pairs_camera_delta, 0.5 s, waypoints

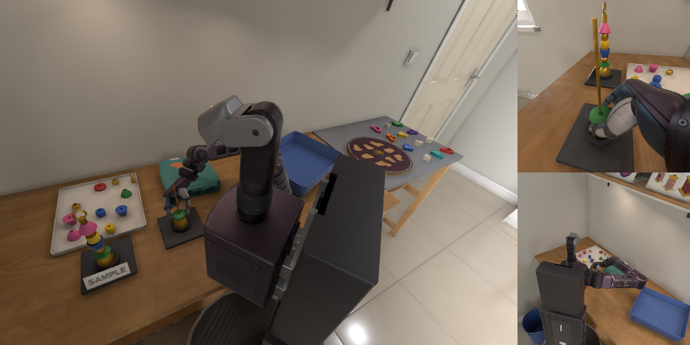R -254 131 729, 18 98 3, -91 18 -37, 21, tips 14 15 104, 12 60 105, 5 37 55, -8 35 49, -18 35 45. Base. Camera 656, 10 -77 -63

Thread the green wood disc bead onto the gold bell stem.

position x=+0 y=+3 z=+2 rotation rx=+0.1 ry=+0.0 rz=+0.1 grip=-15 thumb thumb_x=+0 thumb_y=+4 thumb_z=+0 index index_x=+1 index_y=-5 index_z=-1 middle middle_x=+0 middle_y=+0 middle_z=+1 ring ring_x=+0 ring_y=+0 ring_z=+0 little little_x=+0 little_y=-1 little_z=+0 | base forward=+0 left=+0 turn_left=+0.0
